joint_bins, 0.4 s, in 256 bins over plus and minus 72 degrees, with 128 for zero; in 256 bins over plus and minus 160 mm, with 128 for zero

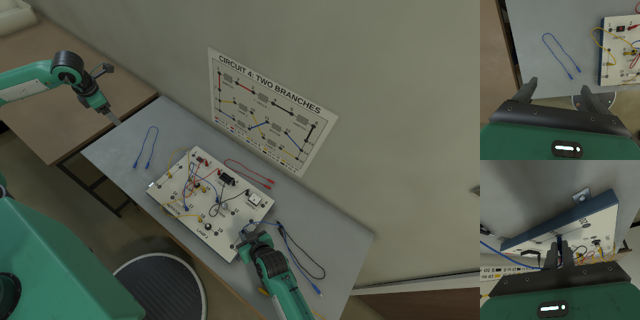R joints 66 71 -92 126 77 -32 -14, 472 -197 59, 29 62 -73, -91 41 -1, 10. L joints 76 83 -60 122 -88 95 -156, 466 423 256, 17 -5 -98, -25 -97 0, 90. Torso joints 596. Base. Camera 262 -276 898, 45 28 -84, 61 -79 6

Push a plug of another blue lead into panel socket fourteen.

127 127 128 127 125 128 129 1 128 128 128 128 128 128 128 210 128 128 128 128
